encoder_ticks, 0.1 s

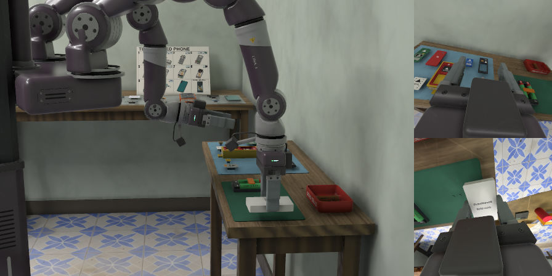R joints 41 53 29 82 0 16 -14, 364 -458 45, 1 -1 -100, -46 -89 0, 57. L joints -27 52 52 77 1 -80 0, 526 -50 145, 88 -44 -18, -45 -89 0, 76. Torso joints 792. Base. Camera -394 -1396 467, 52 83 -22, 85 -53 0
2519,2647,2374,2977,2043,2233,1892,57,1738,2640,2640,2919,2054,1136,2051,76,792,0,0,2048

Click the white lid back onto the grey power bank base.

2450,2626,2379,2995,2040,2235,1965,47,1739,2641,2639,2919,2053,1137,2051,76,791,0,0,2048
